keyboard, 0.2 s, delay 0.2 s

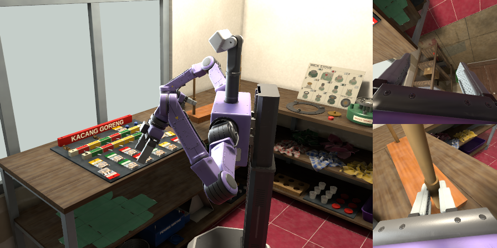R 58 739 2220, 84 46 29, 33 0 -94, 21. L -157 589 1176, -49 87 -10, 19 0 -98, 94. Base. Camera 1621, 1 37 93, 100 -1 0

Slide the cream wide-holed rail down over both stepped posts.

R> a6 r3 s2 z27
